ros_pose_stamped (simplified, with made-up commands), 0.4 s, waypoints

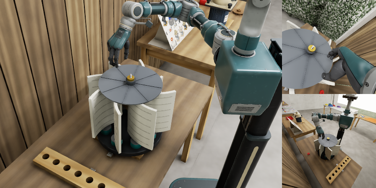R 491 -219 1078, -1 0 -100, 56 83 0, 60, tips 15 9 125, 24 84 126, 6 84 125, -10 40 65, -22 39 58. Base. Camera 416 863 1801, -2 -76 -64, -100 -1 4
pose: {position: {x: 0.4909, y: -0.2185, z: 1.0778}, orientation: {x: -0.294, y: -0.956, z: 0.000, w: 0.005}}
gripper: {position: 0.0598}
thumb: {thumb_x: 0.0149, thumb_y: 0.0091, thumb_z: 0.1246}
index: {index_x: 0.0243, index_y: 0.0842, index_z: 0.1258}
middle: {middle_x: 0.0059, middle_y: 0.0836, middle_z: 0.1253}
ring: {ring_x: -0.0099, ring_y: 0.0401, ring_z: 0.0651}
little: {little_x: -0.0217, little_y: 0.0395, little_z: 0.0582}
base: {forward: 0.0000, left: 0.0000, turn_left: 0.000}

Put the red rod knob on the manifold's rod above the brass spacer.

pose: {position: {x: 0.5681, y: -0.3133, z: 0.9932}, orientation: {x: -0.379, y: -0.925, z: 0.000, w: 0.001}}
gripper: {position: 0.0590}
thumb: {thumb_x: 0.0149, thumb_y: 0.0092, thumb_z: 0.1246}
index: {index_x: 0.0243, index_y: 0.0844, index_z: 0.1258}
middle: {middle_x: 0.0058, middle_y: 0.0837, middle_z: 0.1252}
ring: {ring_x: -0.0099, ring_y: 0.0401, ring_z: 0.0653}
little: {little_x: -0.0215, little_y: 0.0394, little_z: 0.0589}
base: {forward: 0.0000, left: 0.0001, turn_left: 0.000}
